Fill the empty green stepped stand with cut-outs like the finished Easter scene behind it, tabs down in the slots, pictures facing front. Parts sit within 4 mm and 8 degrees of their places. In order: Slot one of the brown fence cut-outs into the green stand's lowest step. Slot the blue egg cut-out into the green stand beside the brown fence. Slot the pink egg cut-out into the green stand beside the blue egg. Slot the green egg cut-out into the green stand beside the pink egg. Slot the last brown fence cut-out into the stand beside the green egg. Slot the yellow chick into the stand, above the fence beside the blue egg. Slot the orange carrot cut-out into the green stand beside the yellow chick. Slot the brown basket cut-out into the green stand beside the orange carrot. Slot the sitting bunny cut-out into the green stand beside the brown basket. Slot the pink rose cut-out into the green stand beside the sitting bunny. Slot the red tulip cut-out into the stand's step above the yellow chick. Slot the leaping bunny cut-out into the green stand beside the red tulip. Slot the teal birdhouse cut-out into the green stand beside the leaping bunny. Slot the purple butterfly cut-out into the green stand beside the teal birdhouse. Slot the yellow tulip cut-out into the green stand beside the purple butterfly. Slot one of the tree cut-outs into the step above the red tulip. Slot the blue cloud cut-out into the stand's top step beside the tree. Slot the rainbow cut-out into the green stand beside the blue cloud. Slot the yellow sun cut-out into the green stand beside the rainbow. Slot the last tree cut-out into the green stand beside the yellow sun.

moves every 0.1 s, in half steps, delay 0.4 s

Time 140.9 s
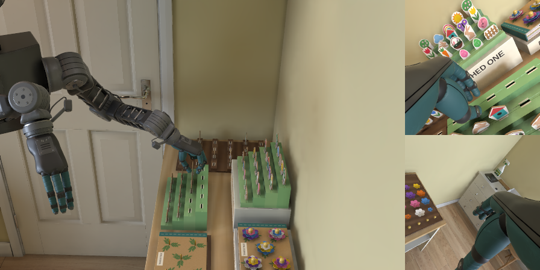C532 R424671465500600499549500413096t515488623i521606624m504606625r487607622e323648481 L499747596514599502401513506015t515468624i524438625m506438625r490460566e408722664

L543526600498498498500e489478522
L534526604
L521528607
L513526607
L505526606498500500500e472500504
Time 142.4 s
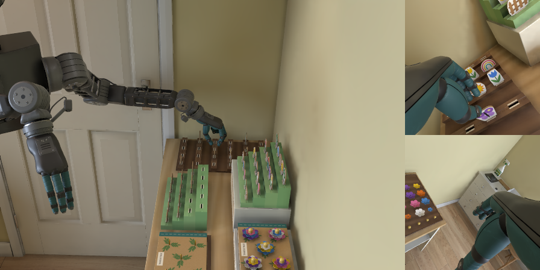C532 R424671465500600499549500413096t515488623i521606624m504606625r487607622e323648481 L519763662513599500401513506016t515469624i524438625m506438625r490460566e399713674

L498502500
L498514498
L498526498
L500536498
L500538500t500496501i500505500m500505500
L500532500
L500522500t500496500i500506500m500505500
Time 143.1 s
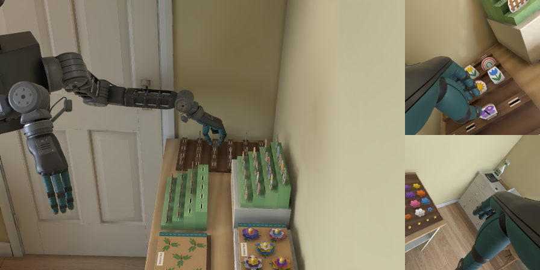C532 R424671465500600499549500413096t515488623i521606624m504606625r487607622e323648481 L519764663513599500401513506016t515469624i524438625m506438625r490460566e399714673

L500510500t500494500i500506500m500505500
Lt500494500i500506500m500505500
Li499506500m500505500
Lt500498499i499502499m500501499
Lt501494497i499503498m500502498r500500499
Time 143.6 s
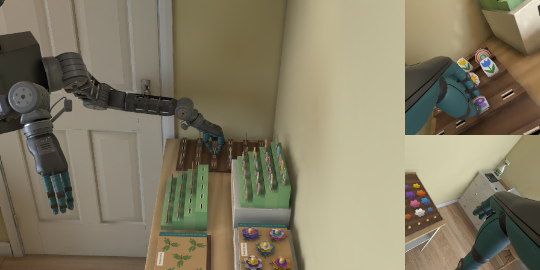C532 R424671465500600499549500413096t515488623i521606624m504606625r487607622e323648481 L519772662513599500401513506007t515465625i524443626m506443625r490460566e399717671

Lt501489496i499504498m499503498r500500497
L500498500t502487496i499505498m499504498
L502490500t501489496i498506498r500500497
L500476500m500505497r500500497
L499454494
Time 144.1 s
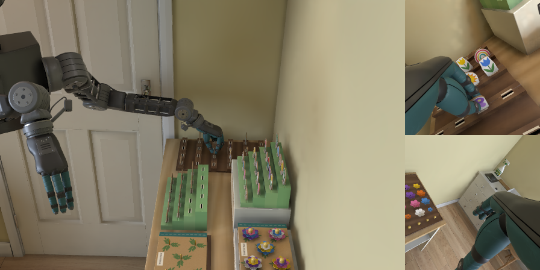C532 R424671465500600499549500413096t515488623i521606624m504606625r487607622e323648481 L519773663513599500401513506000t515462625i524447626m507446625r490460566e399717671

L495434485m500505498r500500497
L489426459498500502500
L482428433r500499497
L475440408
L474452398500498500500
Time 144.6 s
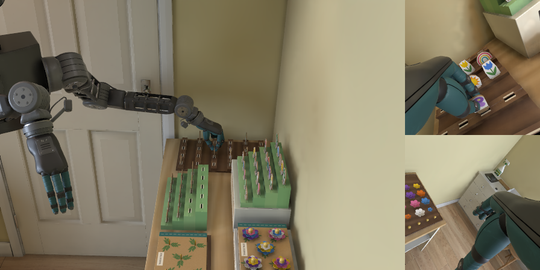C532 R424671465500600499549500413096t515488623i521606624m504606625r487607622e323648481 L519768662513599500401513506000t515461624i523447626m506447624r490460561e399716672

L471464391r500499499
L471470389
L471472389500498502500
L471472389r500499499
L471472389e532520474
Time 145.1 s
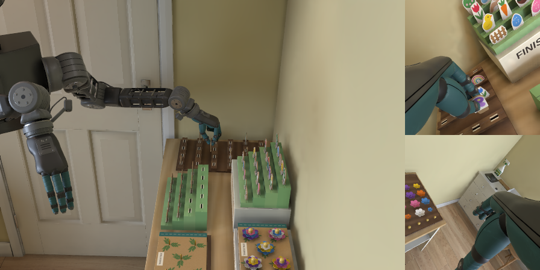C532 R424671465500600499549500413096t515488623i521606624m504606625r487607622e323648481 L514751644513599499401513505000t515461624i523447626m506447625r490459557e396716671

L471472389500498500500e539520474
L471472389e546520469
L471474389e551520462
L471486389e550520458
L471504393498498502500e545520455
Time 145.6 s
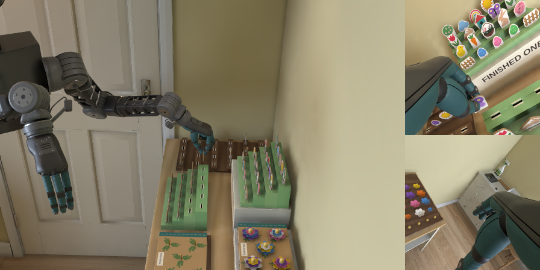C532 R424671465500600499549500413096t515488623i521606624m504606625r487607622e323648481 L506743616513599499401513503000t515461624i523447626m506447625r490458556e401723665

L475530408
L481554430
L487570456
L493572476
L498558491
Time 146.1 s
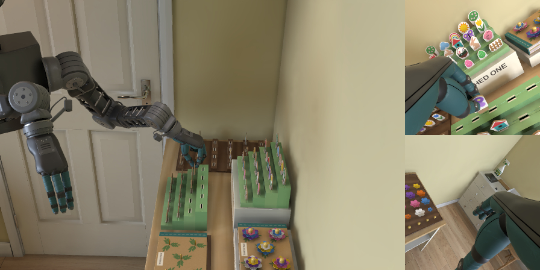C532 R424671465500600499549500413096t515488623i521606624m504606625r487607622e323647481 L498739588513599499401513501000t515461624i523447626m506447625r490457556e413728655

L500538500
L500516502
L500504500
L500500500e505496505
hold
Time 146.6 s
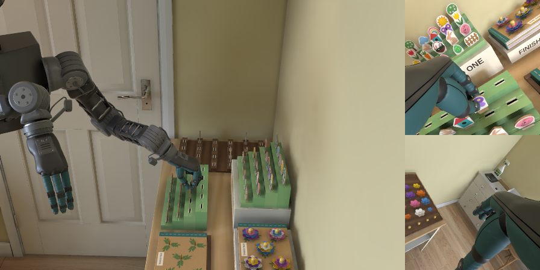C532 R424671465500600499549500413096t515488623i521606624m504606625r487607622e323648481 L495754577512599499401512501000t515461624i523447626m506447625r490457556e411731650

hold
hold
L500500498500498498500
L502502498500496498500
L502508498
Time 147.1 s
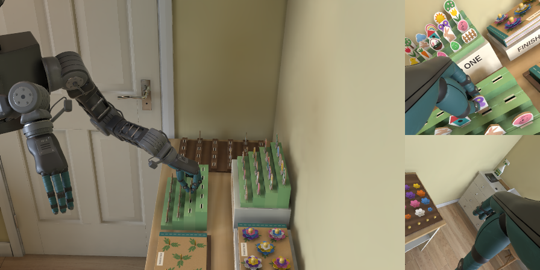C532 R424671465500600499549500413096t515488623i521606624m504606625r487607622e323648481 L495757577512599498401512501000t515461624i523447626m506447625r490457556e411731650

L500512500
L500512500
L500512500
L500512498
L500512500
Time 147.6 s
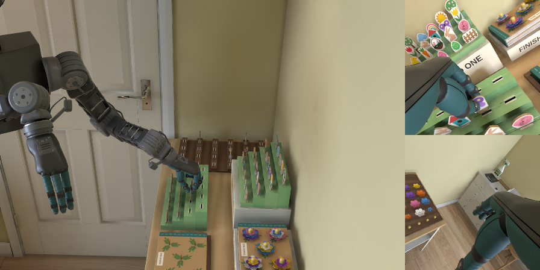C532 R424671465500600499549500413096t515488623i521606624m504606625r487607622e323648481 L496757577513599499401513499000t515461624i523447626m506447625r490457556e411731650

L500510500
L500506500
L500502500
hold
hold
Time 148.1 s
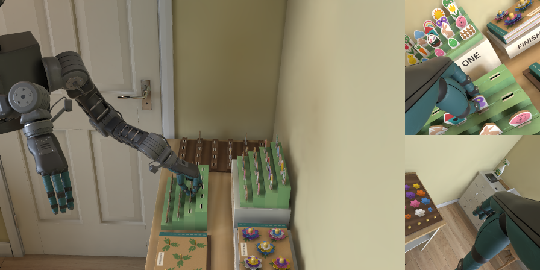C532 R424671465500600499549500413096t515488623i521606624m504606625r487607622e323648481 L496760577513599499401513499000t515461624i523447626m506447625r490457556e410732650

Lt501493498i500503499m499503499
Lt500498500i500501500m500501500
Lt500502500i500498500m500498500
Lt500503500i500497500m500497500
hold
Li500498500
Lt501500500i500497500m500499500r500501504
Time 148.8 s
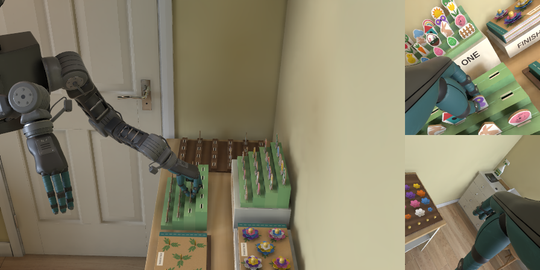C532 R424671465500600499549500413096t515488623i521606624m504606625r487607622e323648481 L496761577513599499401513499000t514461624i524447626m506446625r490457556e410732650

L498500500i500498500r500502506
L498498500r500503507
L498494502m500499500r500501506
L498484502t500505500i500496500m500495500
L498470500
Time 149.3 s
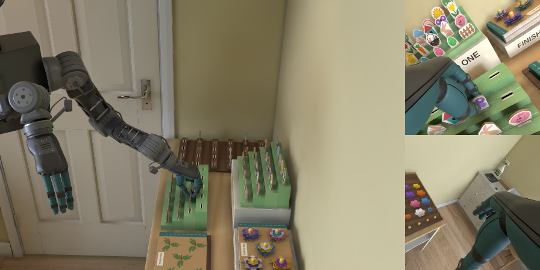C532 R424671465500600499549500413096t515488623i521606624m504606625r487607622e323648481 L496761577513599499401513499006t514464624i524444626m506443625r490458557e410732650

L503458505r500500501
L514452520i500498500r500500501
L528456539
L543470563e512480529
L554482582e506474538
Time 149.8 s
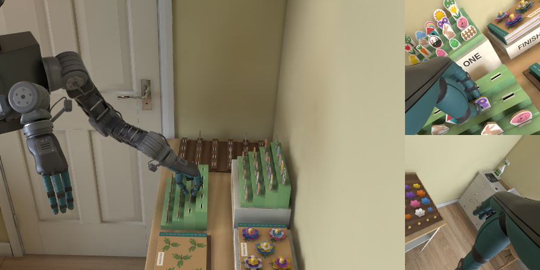C532 R424671465500600499549500413096t515488623i521606624m504606625r487607622e323648481 L495758577513599499401513499012t515467624i524440626m506439625r490460565e410732650

L559494593502502500500
L561502594
L563506592500502500500
L563508592500502500500
L561508594e508474526
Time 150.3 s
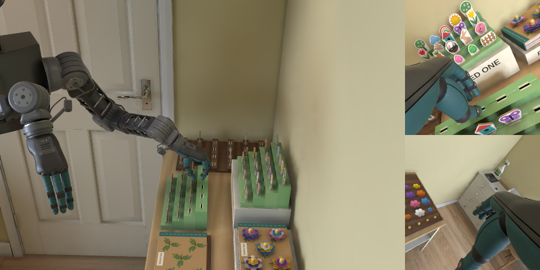C532 R424671465500600499549500413096t515488623i521606624m504606625r487607622e323648481 L503749589513599499401513499016t515468624i524438626m506438625r490460566e413728655

L561508594500502498500e512474527
L563506594500502498500
L562508592502502500500
L562506592502502500500
L562508592500502498500
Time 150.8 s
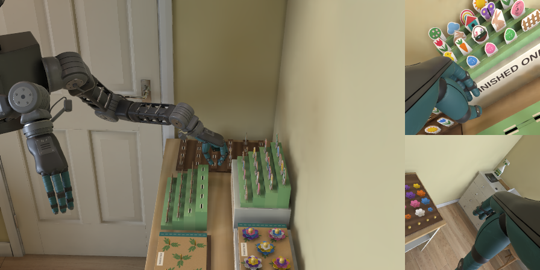C532 R424671465500600499549500413096t515488623i521606624m504606625r487607622e323648481 L519750612512599499401512501016t515468624i524438626m506438625r490460566e413722662

L561510594500502498500
L562514592e539468509
L560518589
L555524582500502498500
L543534565
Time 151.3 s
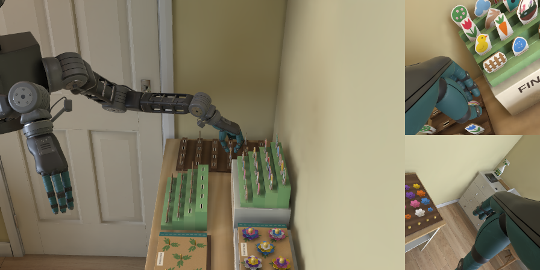C532 R424671465500600499549500413096t515488623i521606624m504606625r487607622e323648481 L536752636512599500401512504016t515468624i524438626m506438625r490460566e420716667

L531538546
L517536526
L508526510
hold
hold
